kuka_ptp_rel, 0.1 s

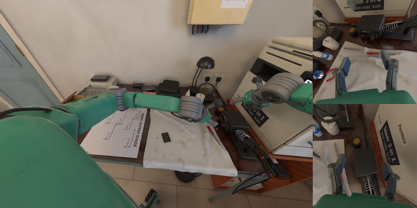R joints 95 18 81 81 63 61 62, 697 -71 184, 60 11 -79, 18 -98 0, 90. L joints 63 29 105 115 27 72 50, 561 51 136, 70 -32 -64, -50 -86 -12, 78. Torso joints 268. Base. Head 36 40. Camera 113 51 531, 62 45 -65, 59 -81 0

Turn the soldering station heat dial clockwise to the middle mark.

R: PTP_REL {A1 0.06, A2 0.03, A3 0.01, A4 0.05, A5 0.04, A6 0.04, A7 -0.01}
R: GRIP(90.7)
L: PTP_REL {A1 1.00, A2 -0.58, A3 1.56, A4 2.41, A5 1.89, A6 6.86, A7 4.60}
L: GRIP(89.0)
